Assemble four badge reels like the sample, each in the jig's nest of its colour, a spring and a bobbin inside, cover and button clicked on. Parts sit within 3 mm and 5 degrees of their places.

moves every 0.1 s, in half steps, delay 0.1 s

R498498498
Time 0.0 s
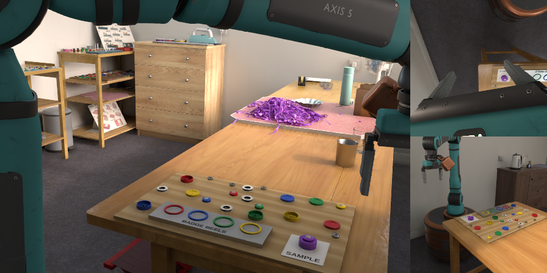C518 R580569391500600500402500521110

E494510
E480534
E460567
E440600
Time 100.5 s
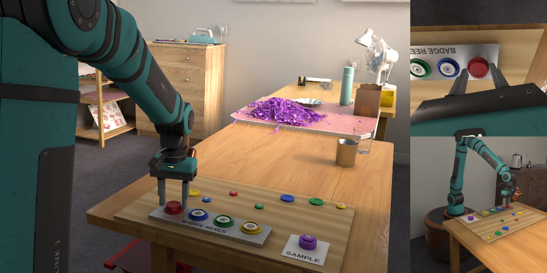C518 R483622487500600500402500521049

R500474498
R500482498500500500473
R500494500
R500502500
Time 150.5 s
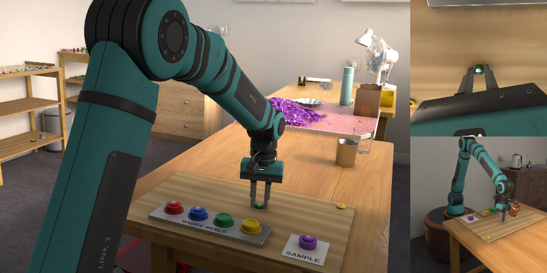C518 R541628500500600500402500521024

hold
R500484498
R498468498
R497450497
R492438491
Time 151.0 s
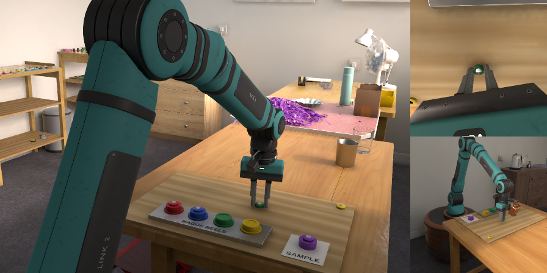C518 R541625500500600500402500521024

R473442469
R452452447
R431466425
R420480415
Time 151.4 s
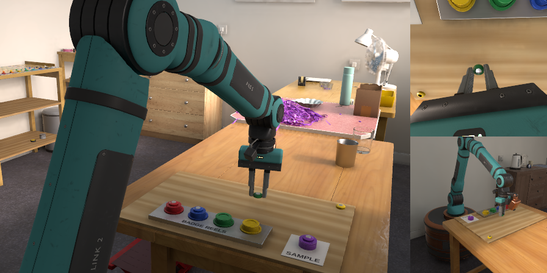C518 R535617494500600501402500521024

R417492409
R417496409
R425498416
R433498427
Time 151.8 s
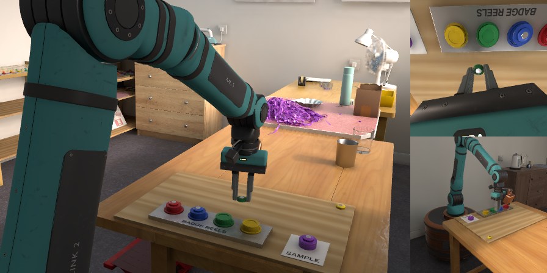C518 R524616482500600501402500521024

R449498444
R465498461
R479498478
R489498488
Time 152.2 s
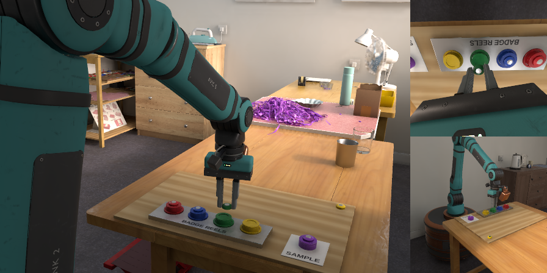C518 R516616473500600500402500521024

hold
hold
hold
R498510498
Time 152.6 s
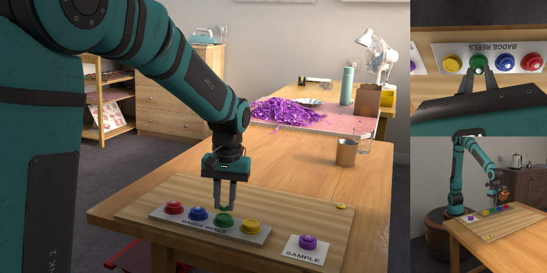C518 R515616472500600500402500521024

R498520498
R498526498
R498522498
R498516498
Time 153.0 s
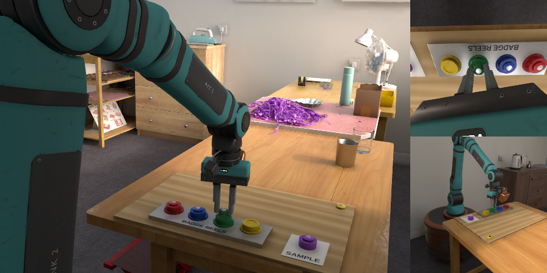C518 R515620472500600500402500521024

hold
R500504500
R500500500500500500510
hold
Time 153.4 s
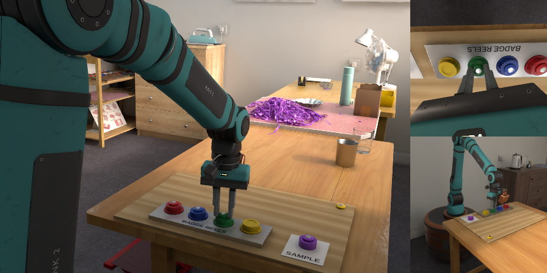C518 R515621472500600500402500521027

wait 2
R498496498
R498484498
R498474498
R500472498
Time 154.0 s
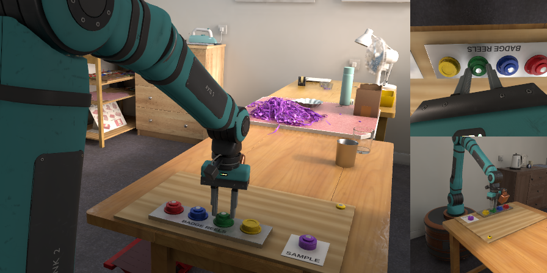C518 R515620472500600500402500521034

R500480498500500500466
R500494498
R498504498
R498510498
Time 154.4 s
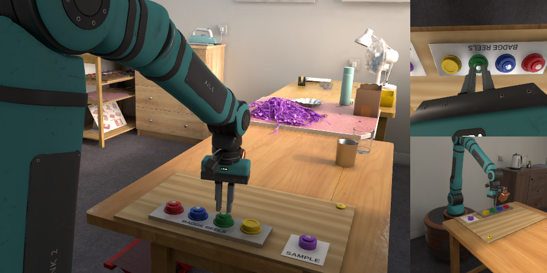C518 R515618472500600500402500521000

R498514498
R500516498
R500520498
R500522498
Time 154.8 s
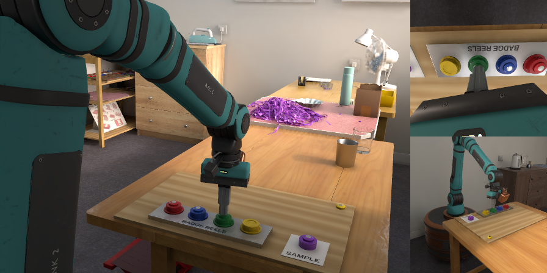C518 R515620472500600500402500521000

R500526498
R500526498
hold
hold
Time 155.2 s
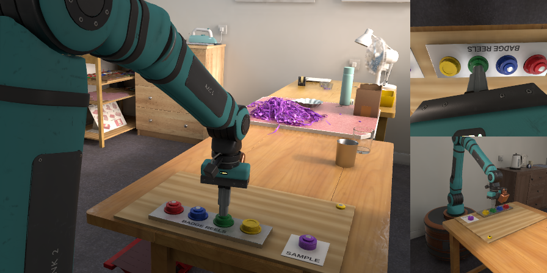C518 R515620472500600500402500521000

R500510498
R500496498
R500482498
R502470500
R517462504
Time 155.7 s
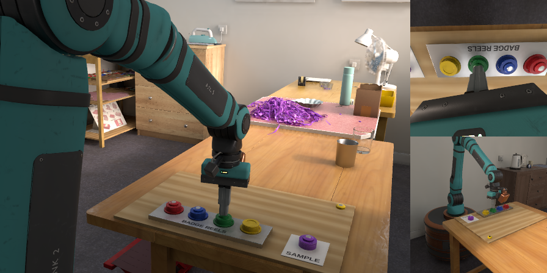C518 R515619472500600500402500521000

R540464514
R573474527
R600486538500500500534
R618494544
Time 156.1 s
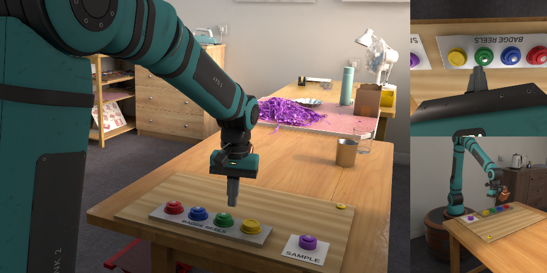C518 R524614476500600500402500521008

R625496547
R629498548
R631498547
R631498549
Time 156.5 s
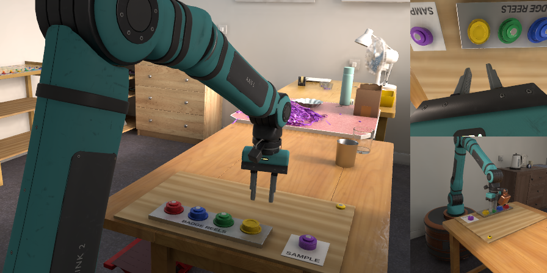C518 R544614483499600500402499521034

R631498547
R629496548
R629496548
R629496550
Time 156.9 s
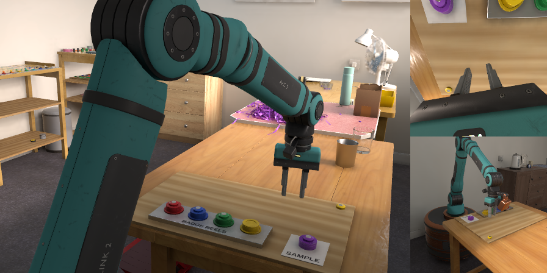C518 R565614491499600500402499521034

R629500548
R627508548
R622520545
R603536539
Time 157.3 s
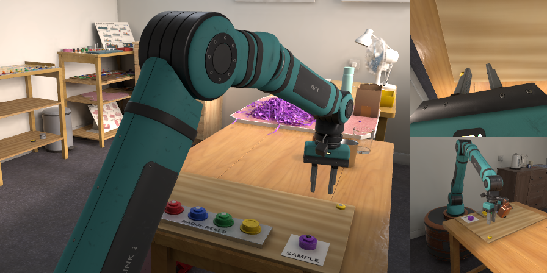C518 R586615499499600500402499521034

R578550528
R551548518
R531540512
hold
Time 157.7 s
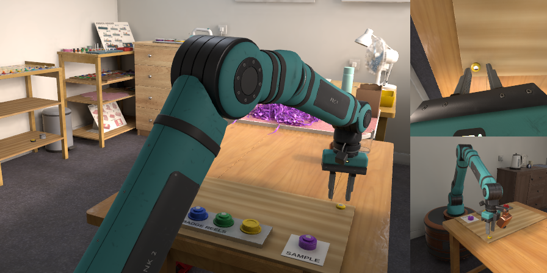C518 R596623503499600500402499521034

R507510503
hold
hold
hold
R498506498
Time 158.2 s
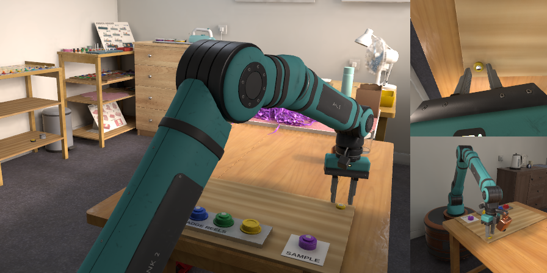C518 R597625504500600500402500521034

R498516498
R498518498
R500514500
hold
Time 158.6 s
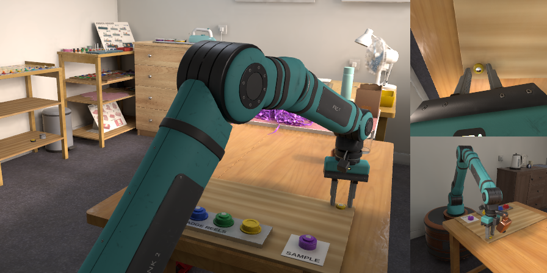C518 R597628504500600500402500521034

hold
R498498498500500500486
R498498498
hold
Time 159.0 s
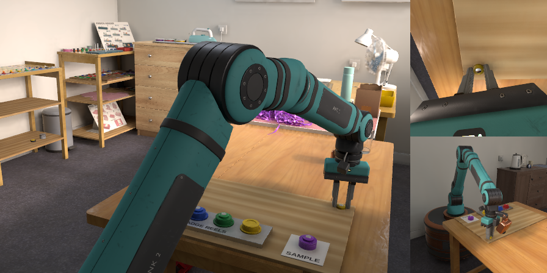C518 R597628504500600500402500521024

hold
R498498498500500498495
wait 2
R498498498500500500500
hold
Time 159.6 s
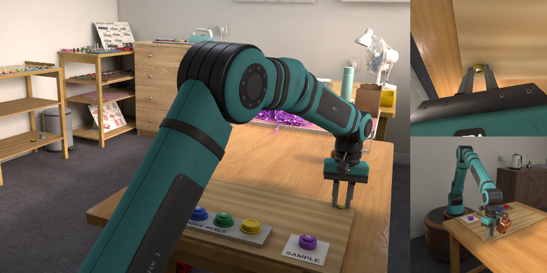C518 R597628504500600500402500521024

hold
R500484498
R498468498
R495446497
R486432493
R458436476
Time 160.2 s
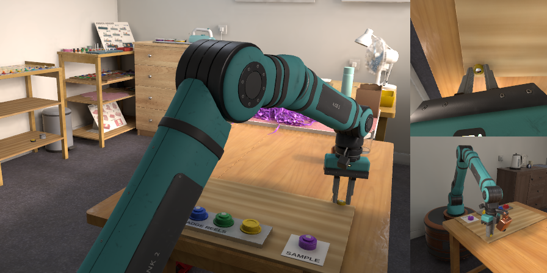C518 R596621503500600500402500521024

R425450457
R399470440
R385482431
R378492428
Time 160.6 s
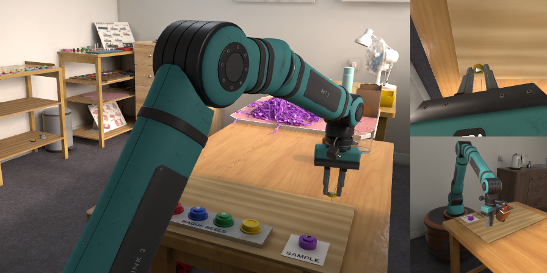C518 R582616494500600500402500521024

R376496429
R376498428
R376498428
R378498428
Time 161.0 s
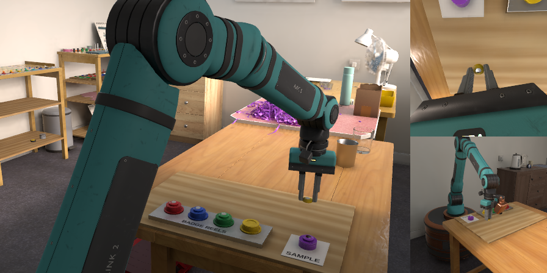C518 R565616485500600500402500521024

R378496426
R378496426
R378496428
R390498436
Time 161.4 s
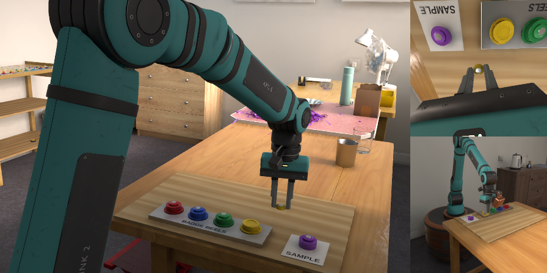C518 R543616472500600500402500521024

R404498445
R428498458
R449498470
R470498482
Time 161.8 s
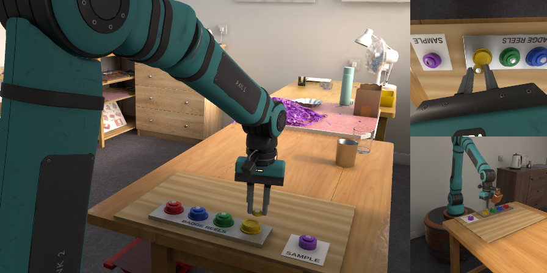C518 R533616466500600500402500521024

hold
hold
hold
hold
R498508498
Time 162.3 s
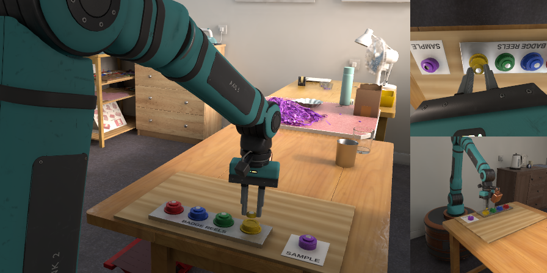C518 R531616465500600500402500521024

R498520498
R498524498
R498522500
R500514500
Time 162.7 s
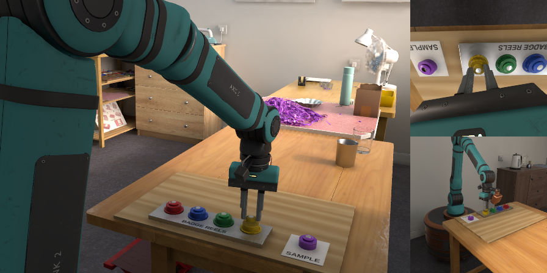C518 R531620465500600500402500521024

R500508498
R500504498
R498500498500500500510
hold
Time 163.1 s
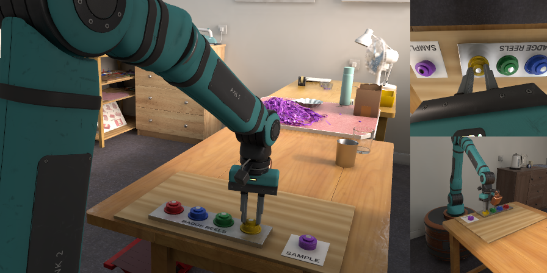C518 R531621465500600500402500521024

hold
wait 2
R500486498
R500474498
R498474498
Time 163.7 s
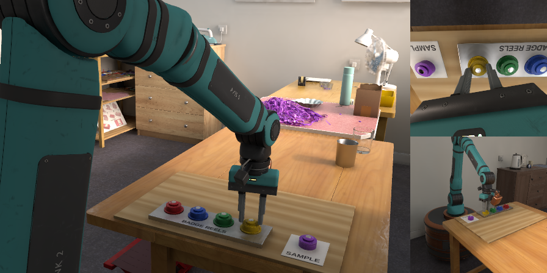C518 R531620465500600500402500521034

R498482498500500500466
R498494498
R500502498
R500508498
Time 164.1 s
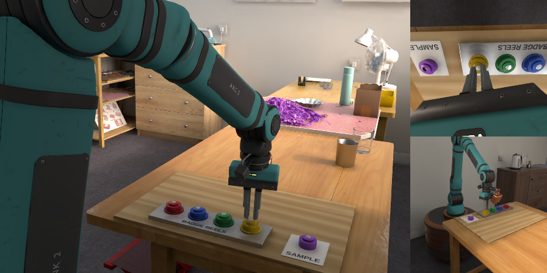C518 R531618465500600500402500521000

R498512498
R498516498
R498520498
R498522498
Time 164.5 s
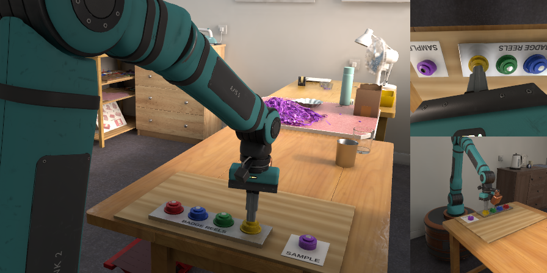C518 R531620465500600500402500521000

R498526498
R500526498
hold
R500524498
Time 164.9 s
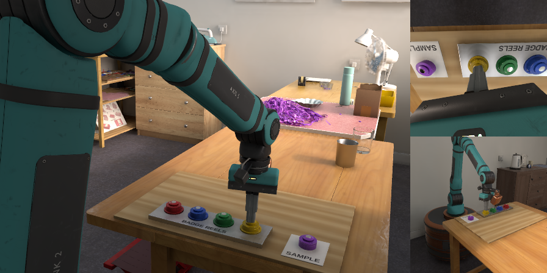C518 R531620465500600500402500521000

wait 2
R500510498
R500496498
R500482498
R498466498502500500540
R496444499502500500540
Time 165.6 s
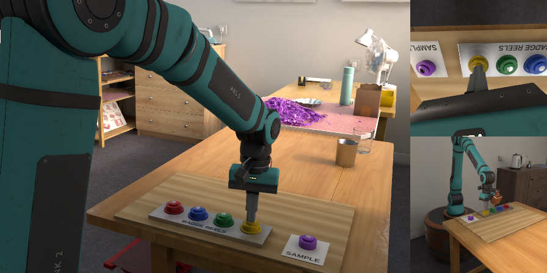C518 R531619465500600499402500521000

R490426500502500500540
R469412509500500500540
R446406516500500500536
R431414521
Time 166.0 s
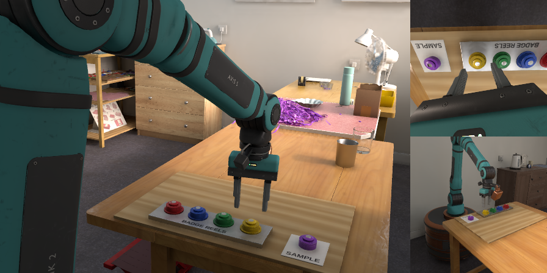C518 R528607466500600500402500521080

R427430522
R441450519
R456466514
R473480508500500500500
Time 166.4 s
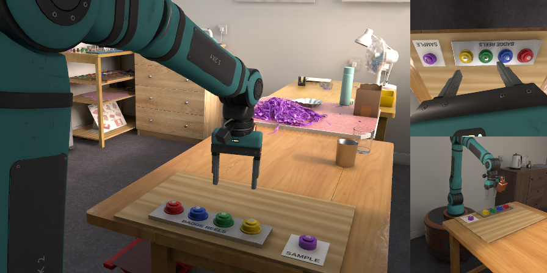C518 R519598469500600500402500521080

hold
hold
hold
hold
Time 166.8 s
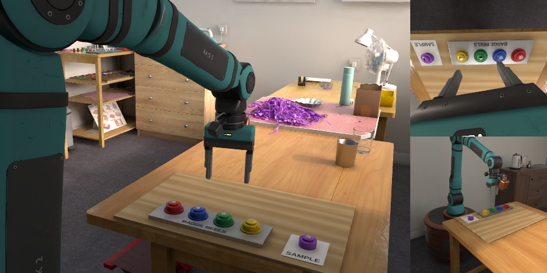C518 R516596470500600500402500521080

hold
hold
hold
hold
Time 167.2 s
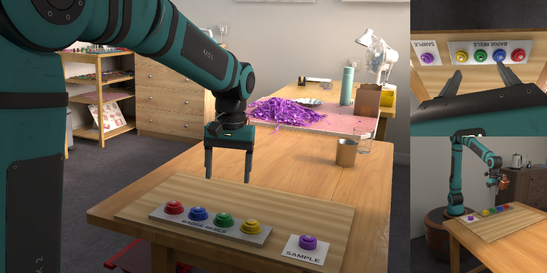C518 R516596470500600500402500521080

hold
hold
hold
hold
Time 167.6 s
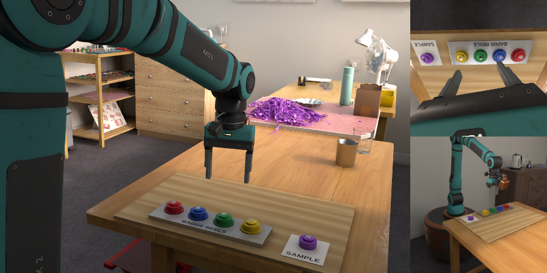C518 R516596470500600500402500521080

done
